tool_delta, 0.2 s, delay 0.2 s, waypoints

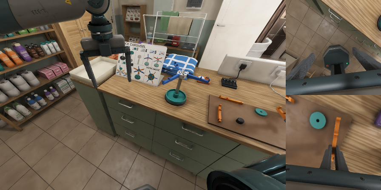R 772 477 317, 0 100 0, 97 0 -26, 11. L -126 256 367, 0 100 0, 96 0 30, 128. Base. Camera 541, 0 67 74, 100 0 0

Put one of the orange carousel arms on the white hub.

R518412460500500389489 L500500500500500500500 B500501500
